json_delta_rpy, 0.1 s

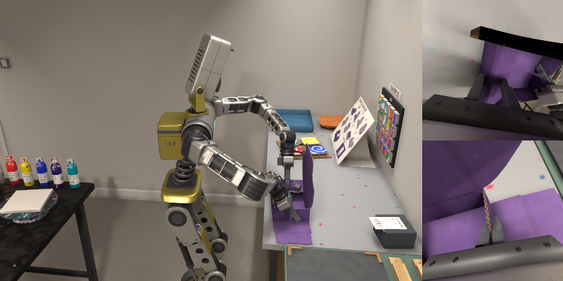R 460 -181 19, 57 -6 -82, -10 -100 1, 3. L 439 33 68, -1 -39 -92, -2 -92 39, 36. Base. Camera 219 -1530 961, -7 91 -40, 100 7 -3

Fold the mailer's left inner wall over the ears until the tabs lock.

{"right": {"grip": 0.00}, "left": {"position": {"x": -1.1, "y": -0.1, "z": -4.1}, "rotation": {"roll": 2.8, "pitch": -0.4, "yaw": 0.3}, "grip": 0.29}}
